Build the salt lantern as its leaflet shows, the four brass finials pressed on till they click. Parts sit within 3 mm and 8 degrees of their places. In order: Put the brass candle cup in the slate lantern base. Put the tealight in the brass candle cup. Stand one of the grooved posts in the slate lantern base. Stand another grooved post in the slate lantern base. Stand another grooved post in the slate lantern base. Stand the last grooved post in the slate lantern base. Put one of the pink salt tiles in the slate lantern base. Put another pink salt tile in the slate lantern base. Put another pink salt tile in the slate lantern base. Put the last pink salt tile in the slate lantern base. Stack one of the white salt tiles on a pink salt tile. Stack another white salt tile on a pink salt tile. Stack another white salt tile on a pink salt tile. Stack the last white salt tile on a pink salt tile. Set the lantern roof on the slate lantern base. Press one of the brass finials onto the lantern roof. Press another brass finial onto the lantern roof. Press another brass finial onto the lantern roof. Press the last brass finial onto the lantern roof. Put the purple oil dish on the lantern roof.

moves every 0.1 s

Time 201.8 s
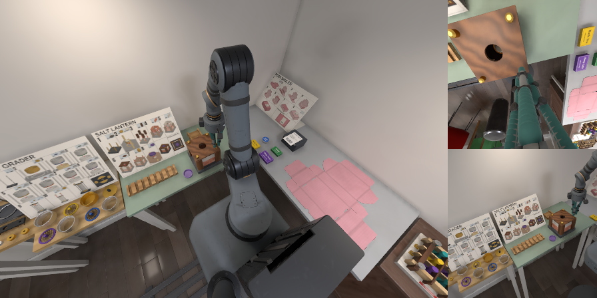C553 R487663378499600500549501587014e503545343

R500508500501500500500
R501511500
R501512499
R500511500
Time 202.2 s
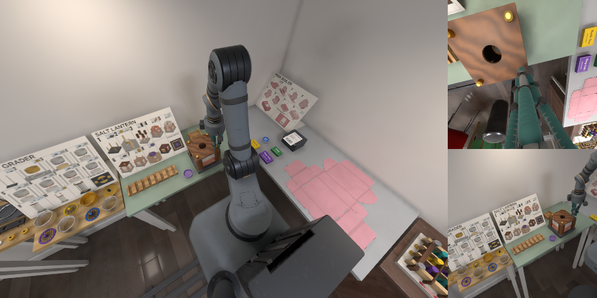C553 R487667378499600500549500587014e502546346

R500510500
R500509500
R499509500
R499507500
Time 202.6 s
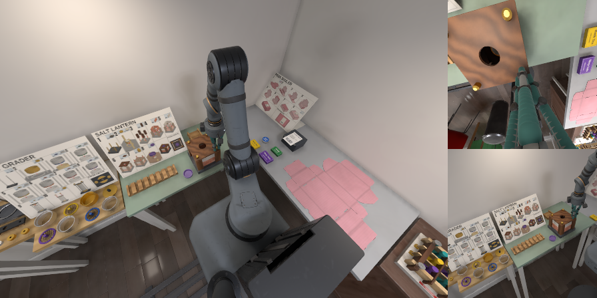C553 R487671378499600500549500587014e501547349

R499506500
hold
hold
R499502500
R499498500
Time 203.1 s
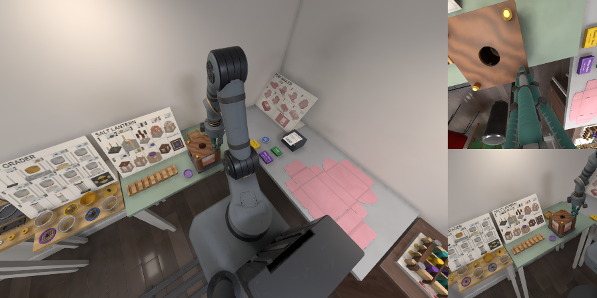C553 R487671378499600501549500587014e500547349

hold
R499497500
hold
hold
R499497500500500500513
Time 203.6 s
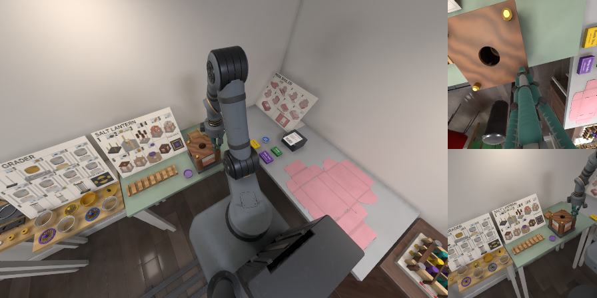C553 R487671378499600500549500587014e501547348

hold
hold
hold
hold
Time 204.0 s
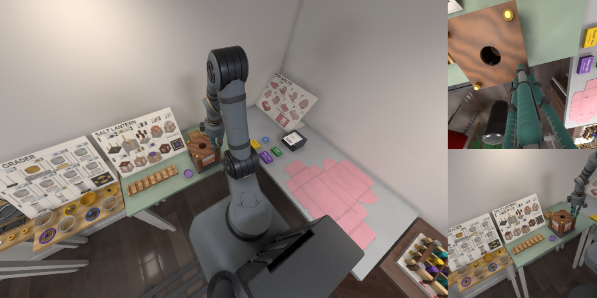C553 R487670378499600501549500587028e501547348

hold
R500497500
R500492500
R500486496
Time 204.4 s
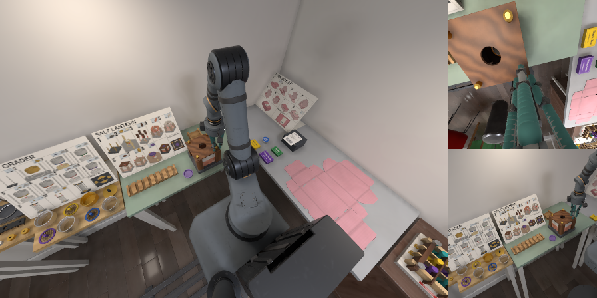C553 R487669378499600500549500587028e502546347

R498481489500501500500
R492478479500503500500
R483476470500504499500
R471479464499505499540
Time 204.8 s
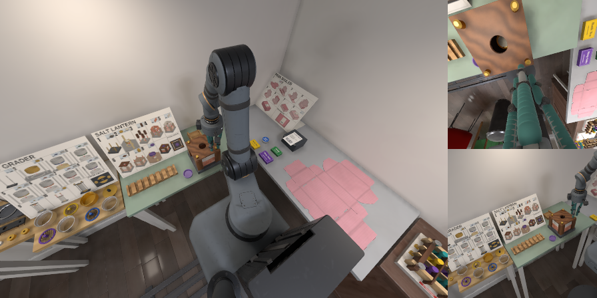C553 R483660370499600501552500585027e503542334

R459483462499506500540
R452493467499508500540
R448506473499508500540
R449521481499508500535
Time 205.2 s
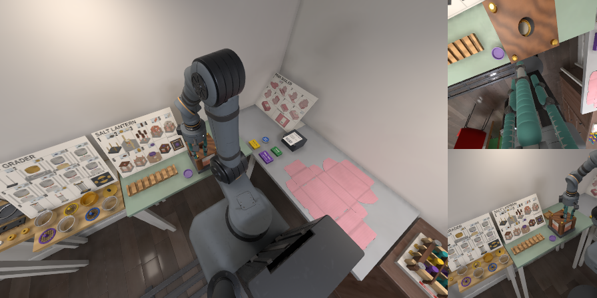C553 R465656356500600501561499579047e493541325

R454535490499508500500
R461547496499509501500
R470554500499508501500
R479554503500507502500
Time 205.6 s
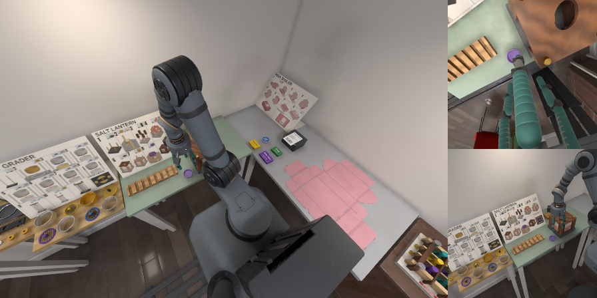C553 R448675353501600499570499571073e469549335

R486551504501506502500
R492544503501505502500
R495535502500503501500
R498526502500502501500
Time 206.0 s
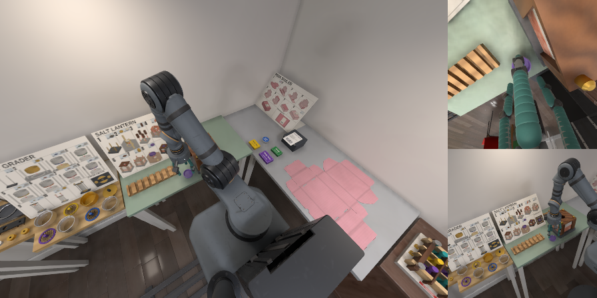C553 R444694353501600499575500566073e455562345

R499517501501501501500
R501509501
hold
hold
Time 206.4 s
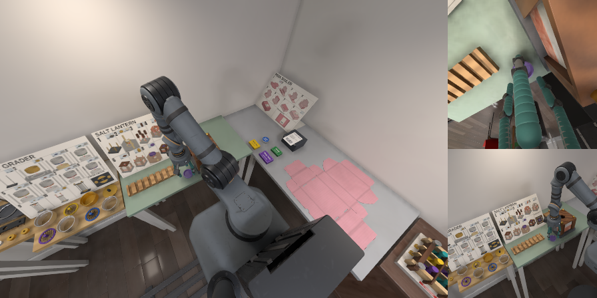C553 R444699354500600500576500565073e452566347

R500500500
hold
hold
hold
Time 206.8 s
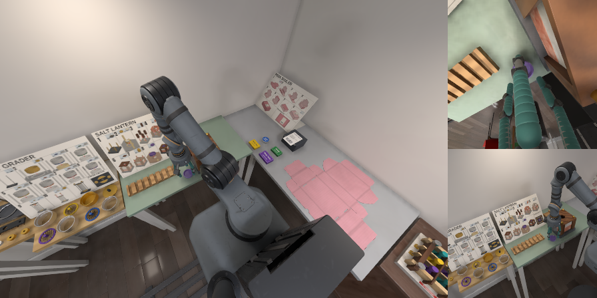C553 R444699354500600500576500565073e452566347

R500504500
R501508501
R501512501
R500513501
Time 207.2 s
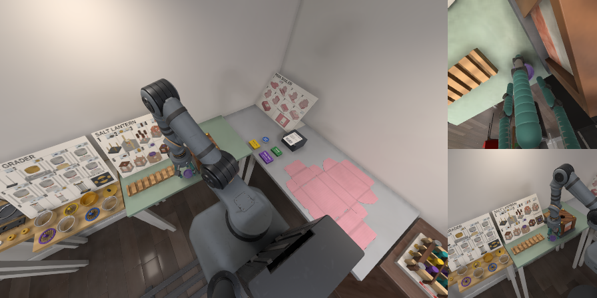C553 R444702354500600500576500565073e451569349

R500510500
R500506500
R500503500
Re507502498
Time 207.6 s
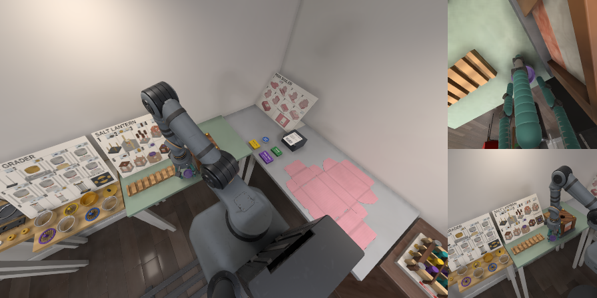C553 R444705354500600500576500565073e450572350

Re510501497
R501500500500500500475
hold
R498500499500500500500
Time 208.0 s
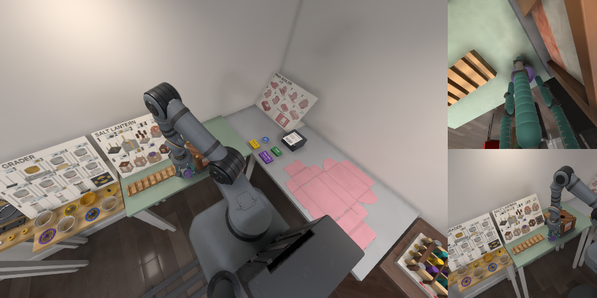C553 R444705354500600500576500565061e451572350

hold
hold
hold
hold
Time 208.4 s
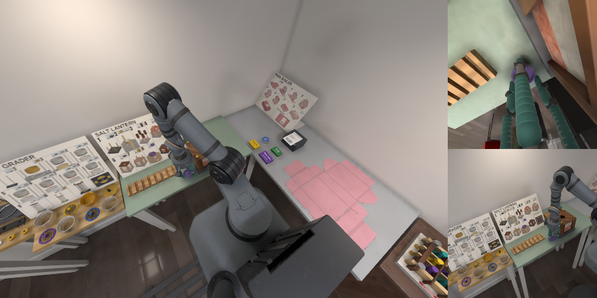C553 R444705354500600500576500565056e451572349

hold
hold
hold
R500494500
R500486500
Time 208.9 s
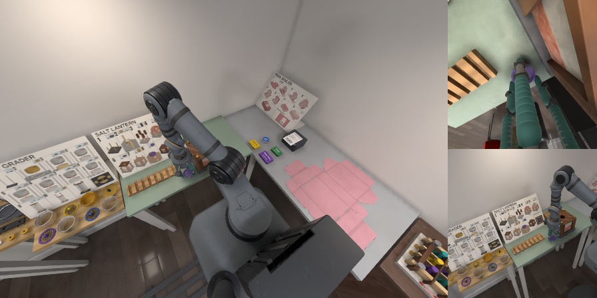C553 R444703354500600500576500565056e452572349

R501474501
R501463501
R502451502
R503442503
